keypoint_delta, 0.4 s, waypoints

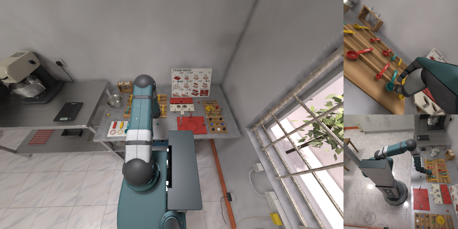R -139 848 680, 0 97 26, -1 -26 97, 3, tips 15 33 124, 16 60 125, 7 44 74. Base. Head -90 53. Camera 922, 0 80 60, 100 0 0

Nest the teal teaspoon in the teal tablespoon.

R500543502503500502502502494t500500500i500500500 B500500500
